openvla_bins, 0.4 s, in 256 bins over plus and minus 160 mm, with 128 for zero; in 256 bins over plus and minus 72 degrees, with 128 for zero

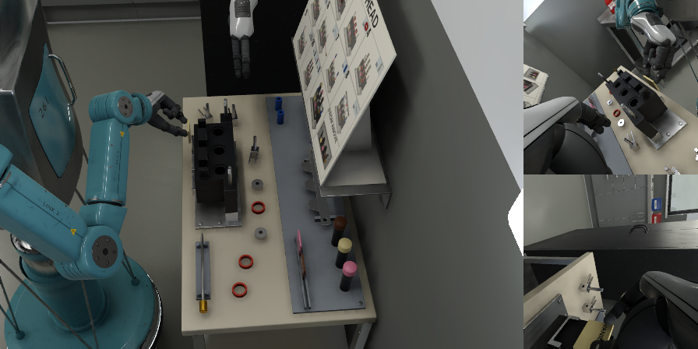R -181 -112 1300, 66 44 62, -9 -76 64, 14, tips 15 26 124, 15 65 126, 6 44 63. L -52 -277 1346, -2 64 77, -9 -77 63, 96, tips 15 12 123, 21 -106 124, 4 -106 125. Base. Camera 1075, 2 -64 -77

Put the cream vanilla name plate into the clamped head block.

129 130 131 128 128 128 0 128 128 128 128 128 128 128 128 128 128 128 128 128 128 128 255 128 128 128 128 128 128 128 128 128 128 128 128
